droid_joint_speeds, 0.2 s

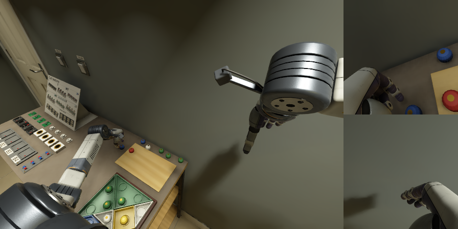R joints 115 20 -91 114 -102 93 -82, 469 5 467, 0 0 -100, 100 -9 0, 96, tips 15 -12 123, 21 106 124, 4 106 125, -13 107 122, -28 104 102. L joints 5 36 23 68 39 -53 -14, 486 624 44, 0 0 -100, -94 -34 0, 21, tips 15 -22 124, 15 -72 126, 7 -43 74, -10 -40 66, -21 -39 59. Torso joints 827. Base. Camera 124 44 751, 67 40 -62, 51 -86 0

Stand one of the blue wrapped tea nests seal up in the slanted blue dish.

[0.00, 0.00, 0.00, 0.00, 0.00, 0.00, 0.00, 0.00, 0.000, 0.000, 0.000, 0.000, 0.000, 0.000, 0.000, 0.000, 0.000, 0.000, 0.000, 0.000, 0.000, 0.000, 0.000, 0.07, -0.06, -0.06, -0.26, 0.03, 0.21, -0.14, 0.74, -0.001, 0.017, 0.000, 0.000, -0.011, 0.000, 0.000, 0.000, 0.000, 0.000, 0.000, 0.000, 0.000, 0.000, 0.000, 0.000, 0.000, 0.000, 0.00]
